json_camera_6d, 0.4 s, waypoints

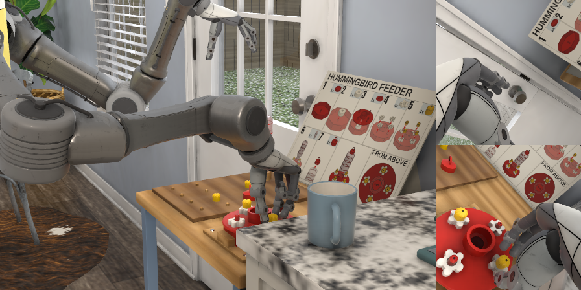R 104 129 1238, 1 97 25, 70 -19 69, 31, tips 15 27 134, 26 74 135, 6 75 135, -11 44 65. L 36 -254 1774, 13 84 52, -96 23 -13, 104, tips 9 10 133, 25 -112 135, 6 -113 135, -11 -113 131. Base. Camera 508, -1 -97 -25
{"right": {"position": [0.104, 0.129, 1.238], "rotation": [-0.716, -0.167, 0.678, 0.698, -0.190, 0.690], "gripper": 0.031, "thumb": [0.015, 0.027, 0.134], "index": [0.026, 0.074, 0.135], "middle": [0.006, 0.075, 0.135], "ring": [-0.011, 0.044, 0.065]}, "left": {"position": [0.036, -0.254, 1.774], "rotation": [0.228, 0.489, -0.842, -0.965, 0.231, -0.127], "gripper": 0.104, "thumb": [0.009, 0.010, 0.133], "index": [0.025, -0.112, 0.135], "middle": [0.006, -0.113, 0.135], "ring": [-0.011, -0.113, 0.131]}, "base": [0.000, 0.000, 0.000]}

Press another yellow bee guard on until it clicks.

{"right": {"position": [0.114, 0.109, 1.243], "rotation": [-0.716, -0.167, 0.678, 0.698, -0.190, 0.690], "gripper": 0.036, "thumb": [0.014, 0.024, 0.134], "index": [0.025, 0.076, 0.135], "middle": [0.006, 0.077, 0.135], "ring": [-0.011, 0.044, 0.071]}, "left": {"position": [0.036, -0.254, 1.774], "rotation": [0.228, 0.489, -0.842, -0.965, 0.230, -0.127], "gripper": 0.104, "thumb": [0.009, 0.010, 0.133], "index": [0.025, -0.112, 0.135], "middle": [0.006, -0.113, 0.135], "ring": [-0.011, -0.113, 0.131]}, "base": [0.000, 0.000, 0.000]}
